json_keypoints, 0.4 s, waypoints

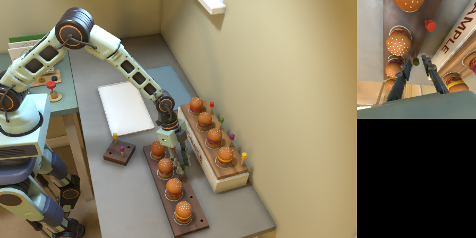R 605 -175 87, 25 -25 -94, 72 69 1, 36. Base. Camera 426 -918 1044, 15 71 -69, 99 -16 4
{"arm": {"points": [575.4, -145.7, 199.6, 584.7, -194.9, 86.9, 625.2, -155.7, 87.3]}, "base": [0.0, 0.0, 0.000]}

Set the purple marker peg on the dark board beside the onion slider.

{"arm": {"points": [554.9, -135.7, 242.2, 564.1, -184.8, 129.6, 604.7, -145.7, 129.9]}, "base": [0.0, -0.1, 0.000]}
